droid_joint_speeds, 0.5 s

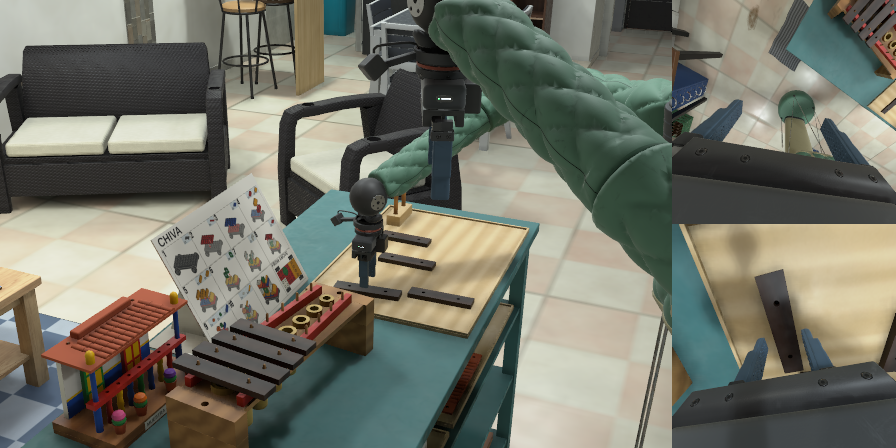R joints 85 69 -111 100 82 -65 48, 698 -517 51, 0 -1 -100, -25 -97 1, 48. L joints 119 62 -85 117 -63 110 -120, 589 316 636, 0 0 -100, 0 -100 0, 110. Torso joints 789. Base. Camera 644 1303 1003, 6 -91 -41, -100 -7 0

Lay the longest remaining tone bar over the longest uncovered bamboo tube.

[-0.08, -0.03, 0.00, -0.05, -0.03, 0.07, 0.00, 0.56, 0.00, 0.00, 0.00, 0.00, 0.00, 0.00, 0.00, 0.00, 0.000, 0.000, 0.000, 0.000]
